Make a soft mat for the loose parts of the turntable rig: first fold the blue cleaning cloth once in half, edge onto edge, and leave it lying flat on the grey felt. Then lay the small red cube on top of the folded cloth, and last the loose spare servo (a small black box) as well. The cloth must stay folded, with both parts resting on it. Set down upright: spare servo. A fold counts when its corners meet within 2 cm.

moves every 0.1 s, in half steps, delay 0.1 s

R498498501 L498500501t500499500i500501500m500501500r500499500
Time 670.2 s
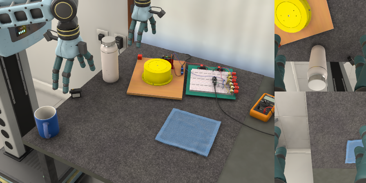C537 R456637455500600500548500588112t519434631i519566631m481566631r481434631e380595456 L507651545500600500452500412112t519566631i519434631m481434631r481566631e476608615

L506506486496500493500t500488500i500512500m500512500r500488500
L519518462491500484500
R499500502 L533534431484500471500t500489500i500511500m500511500r500489500
L548546402478498458500t500489500i500511500m500511500r500489500
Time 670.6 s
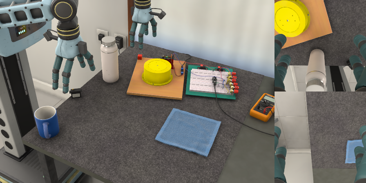C537 R456637455500600500548500588112t519434631i519566631m481566631r481434631e380595456 L510654540507600496452500412093t519554631i519445631m481445631r481555631e477608612

L555556383474498449500t500489500i500511500m500511500r500489500
L561560374471498446500t500497500i500505500m500505500r500495500
L562562371470500444500t500489500i500519500m500519500r500481500
L562562371468500444500t500498500i500503500m500503500r500497500
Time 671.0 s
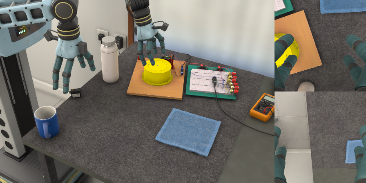C537 R456637455500600500548500588112t519434631i519566631m481566631r481434631e380595456 L520664519535592483454501411074t519545632i519455632m481455632r481545632e477613601

L563562373468500444500t500487499i500517499m500517499r500483499
L560562378469500446500t500502499i500495499m500495499r500505499
L552554393474500451500
L540542417479500460500t500506500
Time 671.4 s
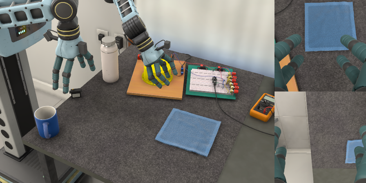C537 R456637455500600500548500588112t519434631i519566631m481566631r481434631e380595456 L532674498560574470454500411064t519541631i519461631m481461631r481539631e473621587

L523524446486502473500i500496500m500496500r500504500
R497498503 L510512475
hold
L500500500
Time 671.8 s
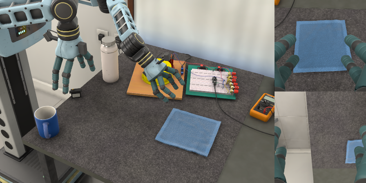C537 R455637455500600500548500588112t519434631i519566631m481566631r481434631e380595456 L535677491568565465454501411071t519543631i519457631m481457631r481543631e470626580

L501498502498500499500
hold
hold
R499500502 L497500503
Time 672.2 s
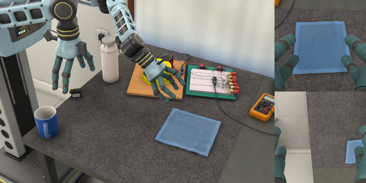C537 R455637455500600500548500588112t519434631i519566631m481566631r481434631e380595456 L535677490568564465454500411071t519543631i519457631m481457631r481544631e470626580

R499510502e504512501 L497508503e496510495
R499526502e504528501 L497524503e496526495
R499544502e504544501 L499544502e496544495
R499558502e504554499 L499560504e496558495
R499560502e504556499 L499560504e496560495
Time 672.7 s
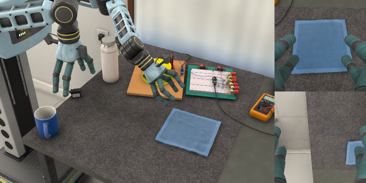C537 R455642455500600500548500588112t519434631i519566631m481566631r481434631e380601456 L535682490568564465454500411071t519543631i519457631m481457631r481544631e470631580

R499556502e504554499 L499556504e496558495
R499546502e504550501 L499546502e497552497
R497542503e505548503 L499544502e496550495
R499540502e505550505 L497540503e497550497
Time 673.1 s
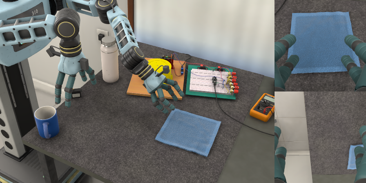C537 R456652455500600500548500588112t519434631i519566631m481566631r481434631e379609455 L535692490568564465454500411071t519543631i519457631m481457631r481544631e470640580

R499534502e505546505 L499532502e499546498
L499518502
hold
hold
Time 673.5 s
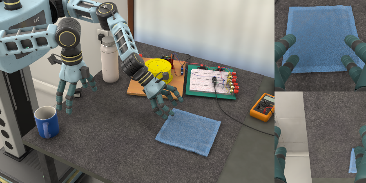C537 R456657455500600500548500588112t519434631i519566631m481566631r481434631e380615456 L535697490568564465454500411071t519543631i519457631m481457631r481544631e470645580

hold
hold
R513506509493486504500t500502500i500498500m500498500r500502500 L494468514t500497500i500502500m500502500r500498500
R528514517485470506500t500512500i500488500m500488500r500512500 L488434526t500488500i500512500m500512500r500488500
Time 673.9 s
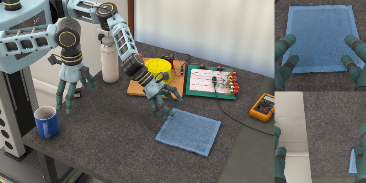C537 R455657455500600500548500588112t519434631i519566631m481566631r481434631e380615456 L535697490568564465454500411071t519543631i519457631m481457631r481543631e471645581

R549524528476448513500 L486396547t500488500
R563530535469434515500t500511500i500489500m500489500r500511500 L484384571501498502500t500488500i500512500m500512500r500488500
R573536538464424518500t500511499i500490499m500490499r500510499 L487396603501496502500t500495500i500506500m500506500r500494500
R575538540460420519500t500510500i500489500m500489500r500511500 L490422631501494504500t500495500i500505500m500505500r500495500
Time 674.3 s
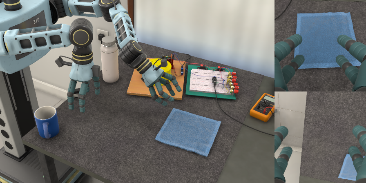C537 R464661459495599486520515597090t519447631i519553632m481553632r481447632e392615464 L533681498568564465454500411046t519530631i519468631m481468631r481532631e475634594

R575540540460418519500t500503500i500495500m500495500r500505500 L494450653501494504500t500499500i500502500m500502500r500498500
R577540539460418519500t500512500i500481500m500481500r500519500 L497472663502492506500t500493499i500510498m500510498r500490498e504476646
R576540537459416517500t500503500i500496500m500496500r500504500 L498484666502492506500t500499500i500503500m500503500r500497500
R575540538461416517500t500513499i500483499m500483499r500517499 L498488666502492506500t500494499i500509498m500509498r500491498
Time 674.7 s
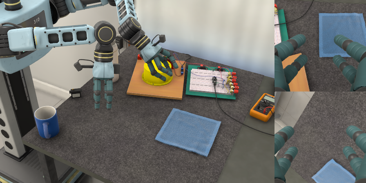C537 R477668465495592461471536589066t519458631i519540632m481540632r481460632e405618475 L532672523568565467457499410035t519525631i519474631m481474631r481526631e477629619

R574540536461416517500t500497499i500505499m500505499r500495499 L498488666504492505500t500502500i500498500m500498500r500501500
R574540536462416519500t500496500 L498488666504492505500
R573540534460416519500i500509500m500509500r500491500 L495490665504490505500r500504501
R573540534460416519500 L491496666504490505500i500498501m500498501
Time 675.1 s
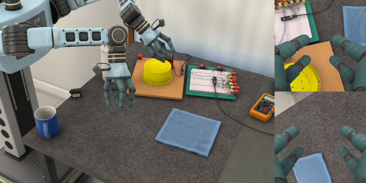C537 R490674470509582443430546555066t519458631i519540631m481540631r481460631e412622484 L532671551568567471461499408035t519526631i519475630m481475630r481525630e471632643

R573540534459416517500 L485500666504488507500
R573540532461416517500 L478508662502486508500
R571540532461416517500 L463522655503482510500
R570540531462416519500 L449538647505478511500
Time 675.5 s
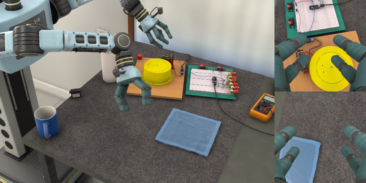C537 R504681476531569435410544505070t519457631i519543631m481543631r481457631e415627489 L530671579567570476467499405037t519526631i519473631m481473631r481526631e458640663

R573540532462416519500 L431558629506476515500
R572540530462416519500e513546503 L421570606506474515500
R572540530462416519500e512554497 L426566578506476515500
R572540528461416517500e509554495 L440552554505480511500
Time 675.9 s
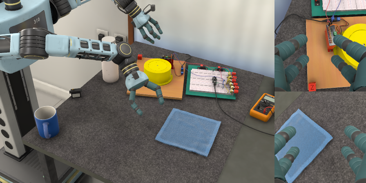C537 R517688481553561441416528453070t519457631i519543631m481543631r481457631e418633490 L520681601565575486480499402037t519526631i519473631m481473631r481526631e444650674

R569538525463420516500e508556498 L462530529
R564534522467426515500e507554504 L481514513e488512503
R548526518474442511500 L493504504501498502500
R532516512481460507500
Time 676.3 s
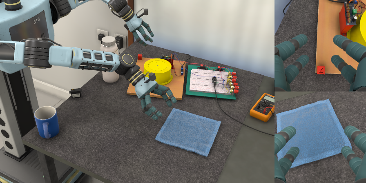C537 R529694486570557457444506418070t519457631i519543631m481543631r481457631e419642491 L514686606563577492487500401037t519526631i519473631m481473631r481526631e440652676

R516508506490478503500
hold
hold
R498498499
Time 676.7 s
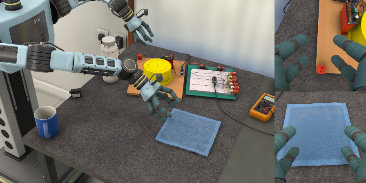C537 R533696488574556463455500411070t519457631i519543631m481543631r481457631e420644492 L514686606562578492487500401037t519526631i519473631m481473631r481526631e440652676

hold
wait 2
R496498499
R493496498 L496496499
hold
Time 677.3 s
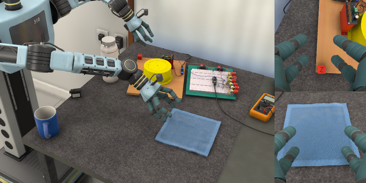C537 R533696487574556463455500411070t519457631i519543631m481543631r481457631e420644492 L514686606562578492487500401037t519526631i519473631m481473631r481526631e440652676

hold
hold
hold
R498528499500498500500
R497556497
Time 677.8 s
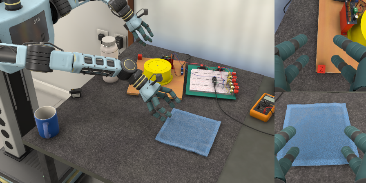C537 R532696487574556463455500410070t519457631i519543631m481543631r481457631e419644491 L513686606562578492487500401037t519526631i519473631m481473631r481526631e440652676

R497574497e503562512
R497568497
R495546497
hold
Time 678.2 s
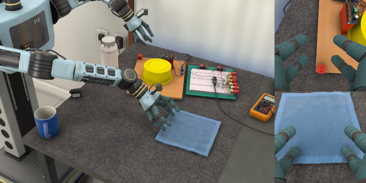C537 R533708487574556464456500410070t519457631i519543631m481543631r481457631e420653493 L513686606562578492487500401037t519526631i519473631m481473631r481526631e440653676

hold
hold
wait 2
R496502501
R496506501
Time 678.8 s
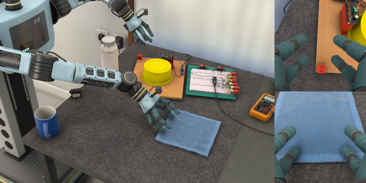C537 R532709487574556464456500410070t519457631i519543631m481543631r481457631e420653493 L513686606562578492487500401037t519526631i519473631m481473631r481526631e440653676

R496510499
R498510499
R498510499
R498498499
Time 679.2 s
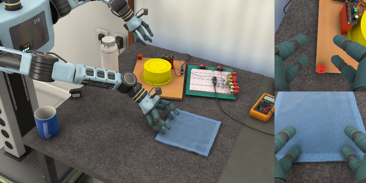C537 R532710487575556464456500410070t519457631i519543631m481543631r481456631e420654494 L513686606562578492487500401037t519526631i519473631m481473631r481526631e440653676

hold
hold
hold
hold
hold
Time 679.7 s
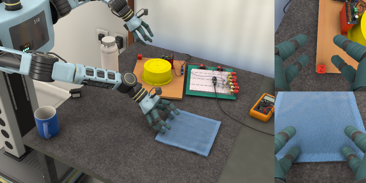C537 R532710487574556464456500410070t519457631i519543631m481543631r481456631e420654494 L513686606562578492487500401037t519526631i519473631m481473631r481526631e440653676

hold
R483500505
R458500512
R432500518
R415498521
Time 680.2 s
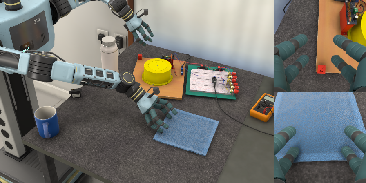C537 R528710488575556464456500410070t519457631i519543631m481543631r481456631e418650488 L514686606562578492487500401037t519526631i519473631m481473631r481526631e440653676

R407498525
R405500526m500501499
R405500526r500501499
R407500525
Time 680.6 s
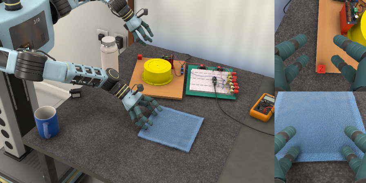C537 R512710493575555464456500410070t519457631i519543631m481544631r481456631e414642477 L513686606562578492487500401037t519526631i519473631m481473631r481526631e440653676

R407500525
R407500525
R415502523
R431500519m500500501
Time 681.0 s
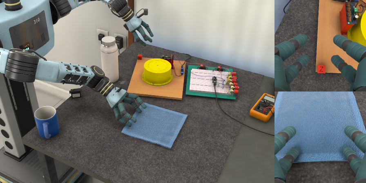C537 R497710497575556464456500410070t519457631i519543631m481544630r481457630e409639471 L513686606562578492487500401037t519526631i519473631m481473631r481526631e440653676

R454500513r500499501
R475500507
hold
hold
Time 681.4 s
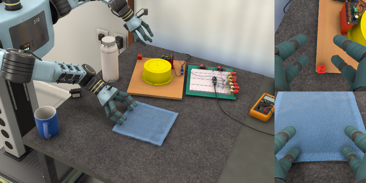C537 R492710499575556464456500410070t519457631i519543631m481544631r481457631e408638470 L513686606562578492487500401037t519526631i519473631m481473631r481526631e440653676

hold
R496476501t500507500i500493500m500493500r500507500
R500454506t500512500i500488500m500489500r500512500
R511440526501500504500t500512500m500489500
R522444550504500507500t500512500i500488500m500488500r500512500
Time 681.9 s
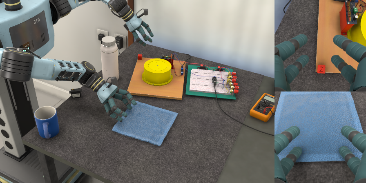C537 R492704500574556464456500410052t519467631i519535631m481536631r481465631e408635470 L513686606562578492487500401037t519526631i519473631m481473631r481526631e440653676

R532458570505500511500t500505500i500489500m500488500r500511500
R534472580506500513500t500505500i500495500m500495500r500505500e535492561
R532482572505500511500t500504500i500495500m500494500r500505500e533496559
R523486556504500507500t500506499i500492498m500493498r500508498
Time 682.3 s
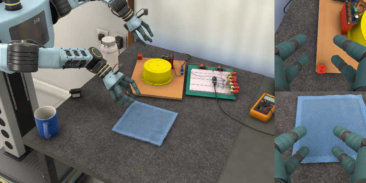C537 R498699512570562465456499410036t519474631i519526632m481527632r481474631e413633479 L513686606562578492487500401037t519526631i519473631m481473631r481526631e440653676

R513492534t500501499i500498499m500498499r500502499
R504496515t500501500m500499500r500501500
hold
Ri500501501
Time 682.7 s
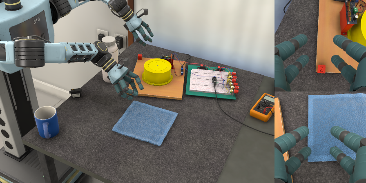C537 R500698517569564466456500410031t519477631i519524631m481524631r481476631e415633483 L513686606562578492487500401037t519526631i519473631m481473631r481526631e441652676

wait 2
R494524493500494500500
R491548490500490500500
R491560490
R492554494502494499500
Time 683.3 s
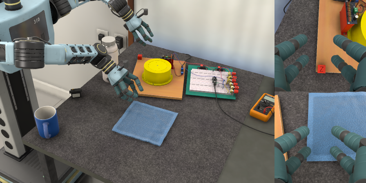C537 R499703516570564468459499409031t519477631i519524631m481524631r481476631e415636481 L513686606562578492487500401037t519526631i519473631m481473631r481526631e440652676

R495540497
R496530499
R498516499500500500500
hold
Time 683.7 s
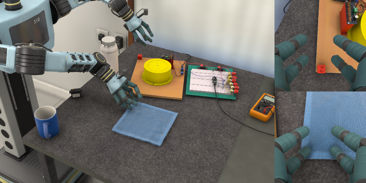C537 R499710516571564470460500408031t519477631i519524631m481524631r481476631e415640481 L513686606562578492487500401037t519526631i519473631m481473631r481526631e440652676

hold
Rt500505500i500494500m500495500r500505500
hold
Rt500505500i500494500m500495500r500505500
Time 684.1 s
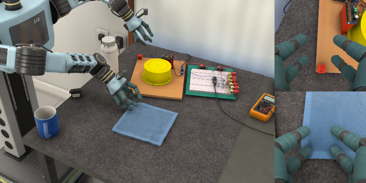C537 R499710516571564470460500408024t519480631i519520631m481522631r481478631e415640481 L513686606562578492487500401037t519526631i519473631m481473631r481526631e440652676

Rt500505500i500494500m500494500r500506500
Rt500505500i500494500m500494500r500506500
Rt500505500i500494500m500494500r500506500
Rt500505500i500494500m500493499r500507499
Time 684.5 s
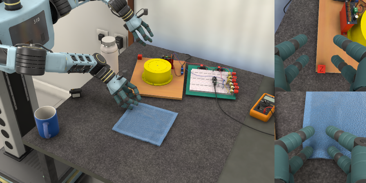C537 R499710516571564470460500408012t519486631i519514631m481518632r481481632e415640481 L513686606562578492487500401037t519526631i519473631m481473631r481526631e441652676

Rt500505500i500494500m500493499r500507499
Rt500505500i500494500m500493499r500507499
Rt500505500i500494500m500494500r500507500
Rt500505500i500494500m500494500r500506500
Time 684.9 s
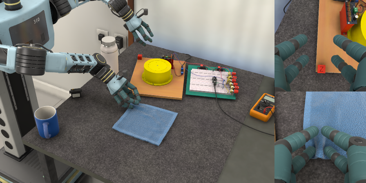C537 R499710516571564470460500408000t519492631i519507632m481513632r481485632e415640481 L513686606562578492487500401037t519526631i519473631m481473631r481526631e441652676

Rt500505500i500494499m500494499r500507499
Rt500506500i500493499m500492499r500503499
R499502498t500507499i500494499m500492499
Rt500508496i500488494m500488495r500514494
